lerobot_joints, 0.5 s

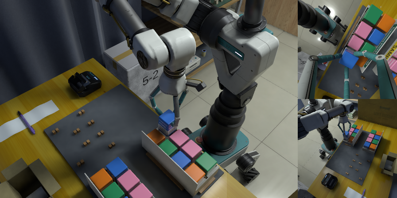R joints 136 23 -104 119 -63 77 -100, 374 21 146, 0 -1 -100, 99 16 -1, 46, tips 0 -26 199, 29 13 199, -28 13 199. Torso joints 185. Base. Camera 708 423 822, -35 -56 -75, -84 54 -1
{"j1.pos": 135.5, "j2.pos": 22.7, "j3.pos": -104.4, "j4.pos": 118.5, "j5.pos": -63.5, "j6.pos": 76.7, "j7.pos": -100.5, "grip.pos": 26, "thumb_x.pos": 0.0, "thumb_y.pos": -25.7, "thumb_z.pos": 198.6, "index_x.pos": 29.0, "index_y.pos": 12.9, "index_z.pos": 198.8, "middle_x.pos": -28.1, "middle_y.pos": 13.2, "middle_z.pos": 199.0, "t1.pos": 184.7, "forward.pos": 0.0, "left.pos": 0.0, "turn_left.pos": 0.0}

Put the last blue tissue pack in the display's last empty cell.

{"j1.pos": 132.3, "j2.pos": 21.2, "j3.pos": -108.3, "j4.pos": 120.2, "j5.pos": -68.6, "j6.pos": 72.1, "j7.pos": -98.1, "grip.pos": 18, "thumb_x.pos": 0.0, "thumb_y.pos": -22.7, "thumb_z.pos": 197.9, "index_x.pos": 21.8, "index_y.pos": 9.3, "index_z.pos": 197.0, "middle_x.pos": -22.1, "middle_y.pos": 9.2, "middle_z.pos": 198.0, "t1.pos": 184.9, "forward.pos": 0.1, "left.pos": 0.0, "turn_left.pos": 0.0}
